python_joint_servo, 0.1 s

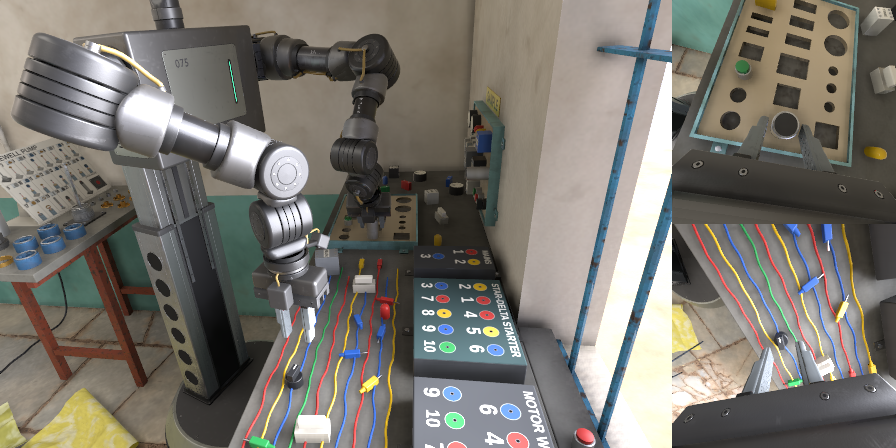R joints 96 32 -125 98 -58 1 -124, 520 -281 106, 0 0 -100, 99 14 0, 32. L joints 90 -3 -138 92 -74 12 111, 425 214 66, -19 53 -83, 94 34 0, 43. Torso joints 813. Base. Camera 872 -696 555, -48 77 -43, 87 49 -8
right.servo_j([1.672, 0.566, -2.178, 1.704, -1.014, 0.014, -2.168])
right.gripper.move(0.032)
left.servo_j([1.573, -0.052, -2.406, 1.601, -1.291, 0.215, 1.934])
left.gripper.move(0.043)
torso.move(0.813)
base.move(0.000, 0.000, 0.000)

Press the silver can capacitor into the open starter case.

left.servo_j([1.578, -0.048, -2.402, 1.608, -1.291, 0.214, 1.935])
left.gripper.move(0.045)
